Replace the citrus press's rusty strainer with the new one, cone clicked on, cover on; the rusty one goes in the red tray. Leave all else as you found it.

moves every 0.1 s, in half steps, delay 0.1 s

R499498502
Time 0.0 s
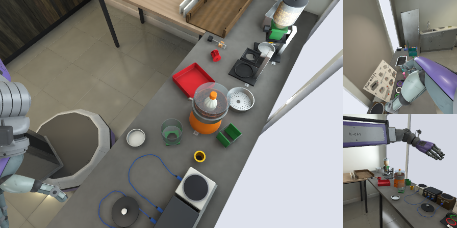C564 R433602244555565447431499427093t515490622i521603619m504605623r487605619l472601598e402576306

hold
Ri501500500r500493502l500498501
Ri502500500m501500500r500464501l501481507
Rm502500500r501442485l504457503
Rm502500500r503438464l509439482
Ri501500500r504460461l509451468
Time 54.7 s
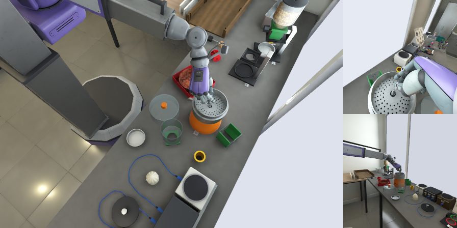C564 R534659343543589485468500405009t514537622i526560622m506562624r492530572l483531564e496613389

R426458432i499519500l499501504
R420464424500504500500t500488498i498511499r500500502
R420470424500504500500t500497499r500500502l500501502
R418470423500504500500
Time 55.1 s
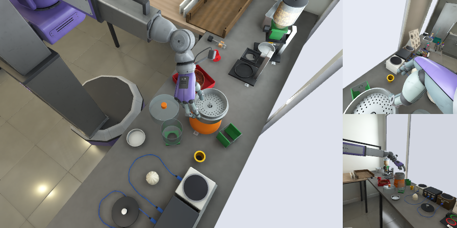C564 R519651329542589485466500406064t515508622i525586623m506587623r491531577l481532568e484605379

R417474424498506499500l501500501
R417480424l500500501
R418496426500506500500
R418514426499506502500l500500501
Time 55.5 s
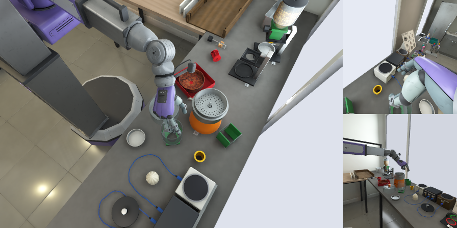C564 R502646313543589484463501407064t515508622i524588623m506587623r491531578l482532569e470601366

R425538431499506502500
R430560437
R442578447500506500500
R454590459
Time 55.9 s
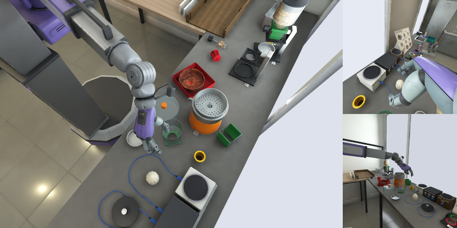C564 R487656299542589482460501408064t515508622i524588623m506587623r491531578l482532570e458607354

R460600463497506500500
R464600469
R467594471500504500500
R472580478
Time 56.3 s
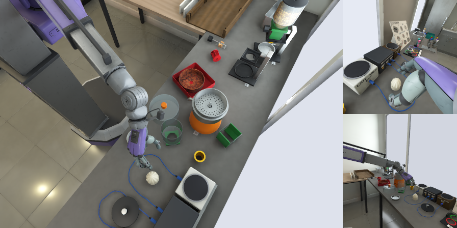C564 R479676291541589480457500410064t515508622i524588623m506587623r491531578l482532570e452624347

R480558484
R491526493
R497504500
hold
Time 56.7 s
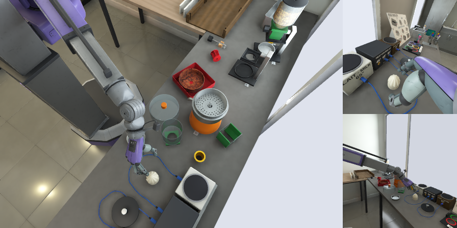C564 R476687288541589481456501410064t515508622i524588623m506587623r491531578l482532570e449635343

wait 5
R500498503
hold
hold
R503510477
R501524453
R502542446
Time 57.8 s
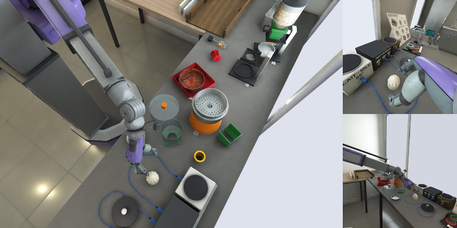C564 R476687287541589481456500410064t515508622i524588623m506587623r491531578l482532570e450636341

R501552457
R500552477
R501546493
R499534502
